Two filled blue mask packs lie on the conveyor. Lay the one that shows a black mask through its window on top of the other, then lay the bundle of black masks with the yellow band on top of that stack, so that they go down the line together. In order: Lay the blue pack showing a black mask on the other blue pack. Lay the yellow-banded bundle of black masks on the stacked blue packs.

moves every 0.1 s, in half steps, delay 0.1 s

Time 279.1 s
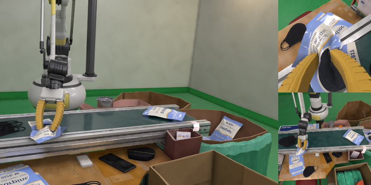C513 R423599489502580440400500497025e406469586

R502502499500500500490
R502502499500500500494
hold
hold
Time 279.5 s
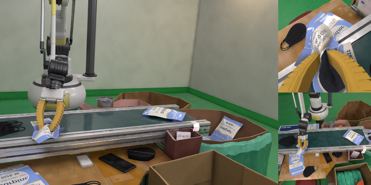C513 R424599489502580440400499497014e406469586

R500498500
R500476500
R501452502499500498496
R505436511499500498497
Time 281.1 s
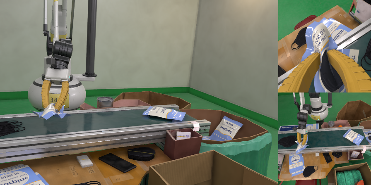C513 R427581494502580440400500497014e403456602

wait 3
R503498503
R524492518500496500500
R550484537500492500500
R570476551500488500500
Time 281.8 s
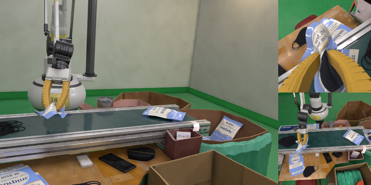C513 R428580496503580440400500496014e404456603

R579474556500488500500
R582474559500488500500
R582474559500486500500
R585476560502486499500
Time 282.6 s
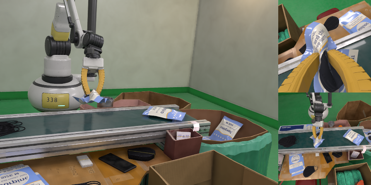C513 R463570520513580441403499478014e409449620

R585500560502486499500
R583500561502486499500
R585500560499486498500
R588500561499486498500
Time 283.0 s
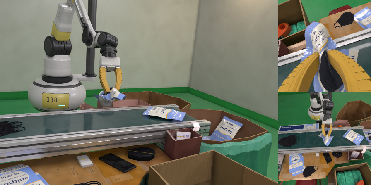C513 R481569533518580442405499469014e413449624

R585500560499486498500
R586502562501488497500
R584502563502488499500
R586500562500486500500
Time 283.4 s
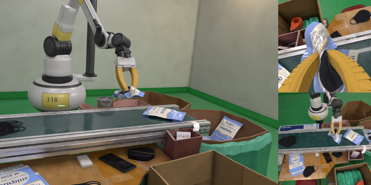C513 R499570546524579443408499460014e419450627

R588500561499486498500
R586500562499486498500
R586500562499486498500
R586500562501488497500
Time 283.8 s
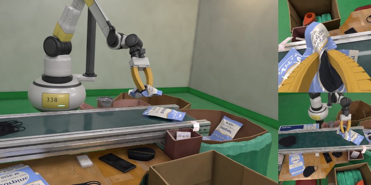C513 R518570560529579445412499452014e427452630

R585506560501490497500
R573526552499492498500
R559546543499494498500
R534556526
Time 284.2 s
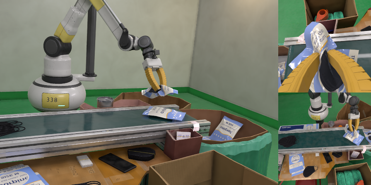C513 R536572572533578447416499446014e436457633

R511558510
R501548502502498499500
R500544500
R500540500
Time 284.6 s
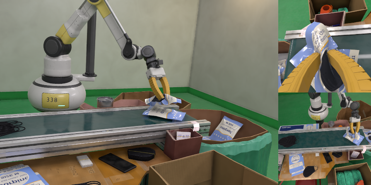C513 R540584576535577447417500444014e445463632

R500536500
R500522500
hold
hold
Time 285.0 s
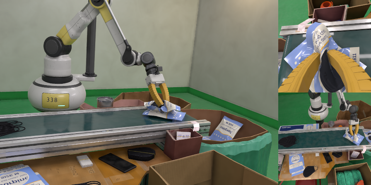C513 R540591576535578448417500444014e449467630

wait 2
R500500500500500500540
R500500500500500500540
R500500500500500500540
R500500500500500500540
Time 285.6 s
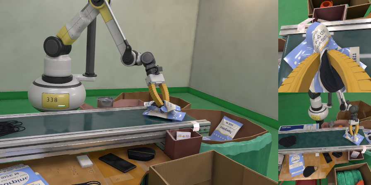C513 R540591576535578448417500444014e449467630

R500500500500500500540
R500500500500500500540
R500500500500500500540
R500500500500500500540
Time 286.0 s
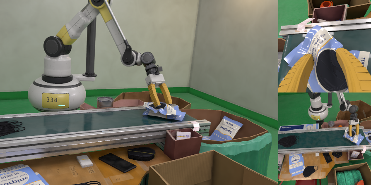C513 R540591576535578448417500444054e449467630

R500500500500500500540
R500500500500500500540
R500500500500500500540
R500500500500500500517
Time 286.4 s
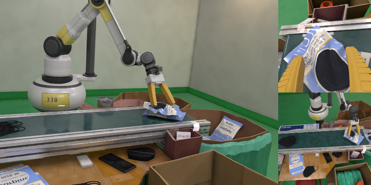C513 R540591576535578448417500444110e449467630

hold
hold
hold
hold
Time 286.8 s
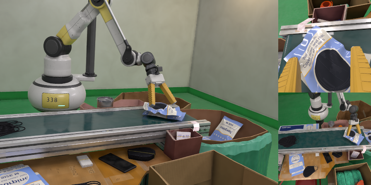C513 R540591576535578448417500444111e449467630

hold
hold
hold
hold
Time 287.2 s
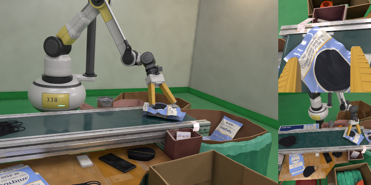C513 R540591576535578448417500444111e449467630

hold
hold
hold
hold
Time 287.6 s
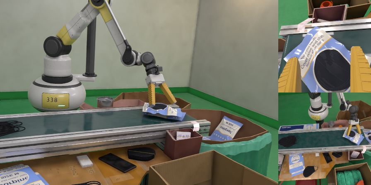C513 R540591576535578448417500444111e449467630

hold
hold
R497466495
R496434482501500502500
R492436449505504506500
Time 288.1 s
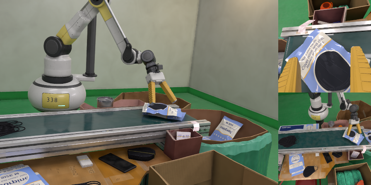C513 R540586575535578448417500444111e448466631

R492462416509506511500
R491484394512508512500
R488496389513508514500
R489504390514508511500
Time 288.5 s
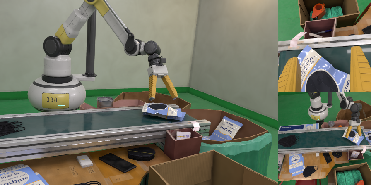C513 R538579557526584453415497448111e442463625

R489504390516506510500
R487504389516506510500
R488510393515504509500
R481524396517504508500
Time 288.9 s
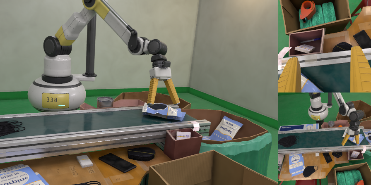C513 R535580533516592463413496452111e444471613

R472540405518504505500
R465554415517504503500
R463562425514502502500
R467558438510500502500
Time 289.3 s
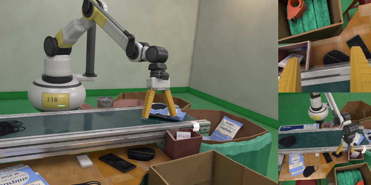C513 R529589513512596476412499453111e446483598

R473546451
R485526472
R494508492
hold
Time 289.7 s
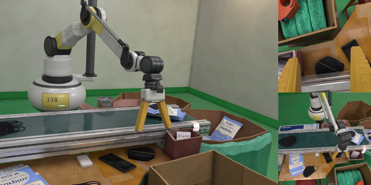C513 R524597505511597479412500453111e446493590

hold
R498520510503500503460
R495542518508500503460
R491560524511498504460
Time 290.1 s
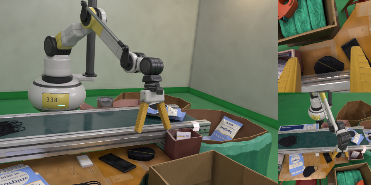C513 R524600506510597480412500453111e447493590

R490568527511498506500
R489568529512498508460
R491568528512498508460
R491560524510498507464
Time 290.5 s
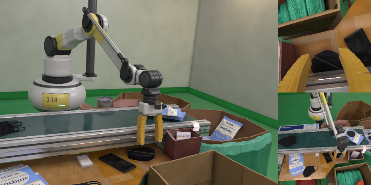C513 R522615512506599488412500452062e449500588

R493552519508498503500
R497540512505498502500
R497534508
R498528505
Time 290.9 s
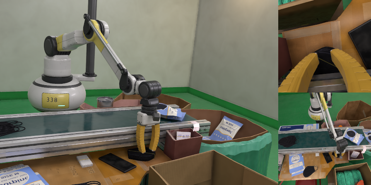C513 R521625515504600493413500451030e451508586

R496522502
R499514498500504500500
R502506495500508500500
R501502493500510500500
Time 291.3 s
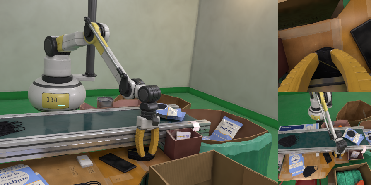C513 R520629515504600493412500452030e452511586

R500502491497514499500
R500502487497520499500
R500502487497524499500
R500502485495526498500
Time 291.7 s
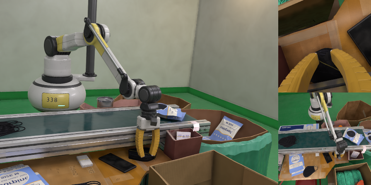C513 R520629514503600491407500463030e452512585

R501500484493530499500
R500500485493534499500
R500502487495536498500
R500500487493538499500
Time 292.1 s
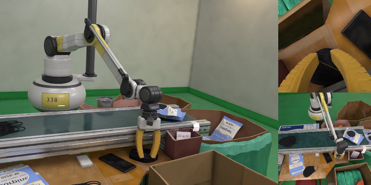C513 R520629511502599487401500485030e452513585

R500500485494540501500
R500502487494540501500
R499502487492542502500
R500500491492540502500
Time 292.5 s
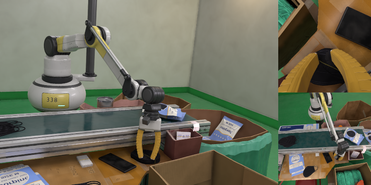C513 R520629508497598483401500514030e453515586

R498500492494540501500
R498502492495538503500
R498502492495538503500
R499500494495534503500
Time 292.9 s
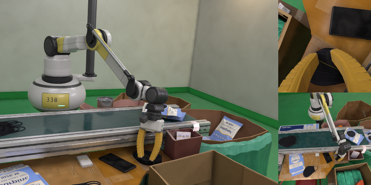C513 R520629506491598480409500542030e455518586

R500500496496530502500
R501502497496526502500
R499502498498522501500
R499502498498514501500
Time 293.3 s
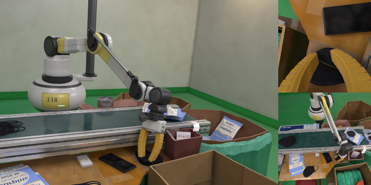C513 R520629506485597480420500560030e456522586

hold
hold
hold
R503476497500496500500
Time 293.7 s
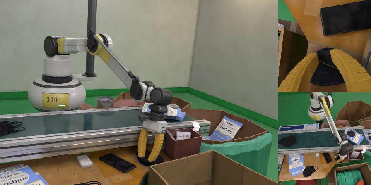C513 R520629506484597481422500563030e456524586

R504456494502492499522
R505460496504476500500
R508478498506460499540
R508492503506454499540
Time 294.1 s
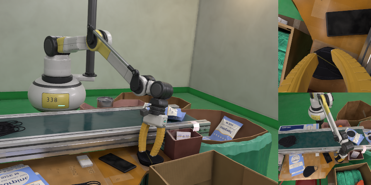C513 R521622505487597481415499552042e455519586

R507496506506452499540
R507498506505450497523
R507498506504450498523
R506498504504452498500
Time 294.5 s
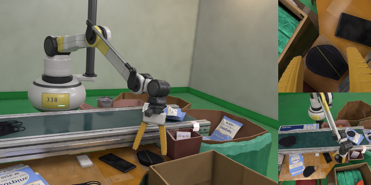C513 R522621506495598482402498519101e454514586

R507498506504450498500
R507498506502450499500
R507498506499452498500
R507500506499452498500
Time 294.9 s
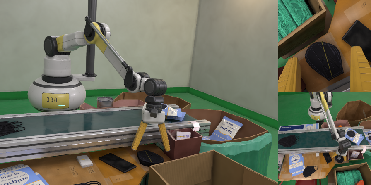C513 R524620507502598482402499482111e452510586

R506498504499454498500
R506498504499460498500
R503500503499468498500
R501500502499482498500
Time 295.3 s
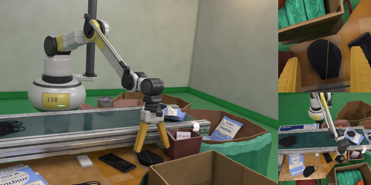C513 R525620508508598483412499452111e451508586

hold
hold
hold
R501518502500504500500
R499534503500506500500
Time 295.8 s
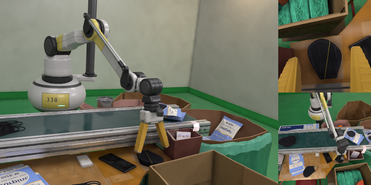C513 R525620508510598483415500447111e451507586

R499538503500508500500
R497534503499506498500
R500532504499506498500
R500528504500506500500
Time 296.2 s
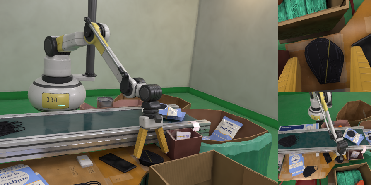C513 R525627509510598483413500451111e452511586

R499516503
hold
hold
R502500499500500500465
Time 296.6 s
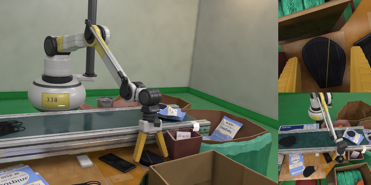C513 R525631509509598482411500454111e453514585

hold
hold
hold
hold
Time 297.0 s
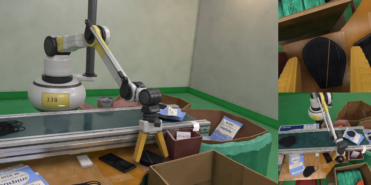C513 R525631509509598482411500454111e453514585

hold
hold
hold
R502490495
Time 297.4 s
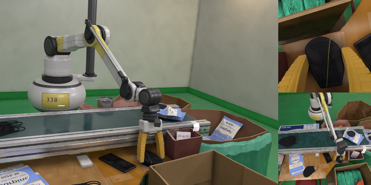C513 R525631509509598482411500454078e453514585

R508468483
R510448480
R510432482
R506420489
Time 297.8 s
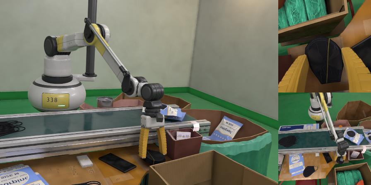C513 R526623506509598483411500454077e452512585

R502418495
R501418497
R500418500
R500426500
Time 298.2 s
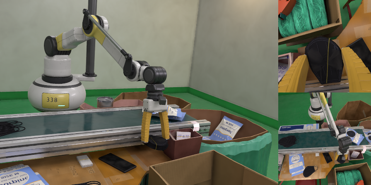C513 R527605505509598482411500454077e450502587

R500438500
R500458500
R500482500
hold
